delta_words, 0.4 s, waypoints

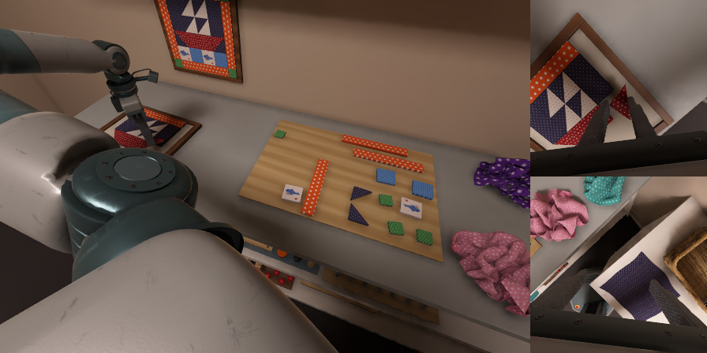R 540 308 -121, 0 100 0, 32 0 -95, 128. L -387 514 599, 1 100 0, 51 -1 -86, 38. Base. Head 52 50. Camera 582, 0 77 64, 100 0 0

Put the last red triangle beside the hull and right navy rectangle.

R right 0 L left 26 down 15 away 12 cw 11 tipleft 1 close 8 B500500500 E500500
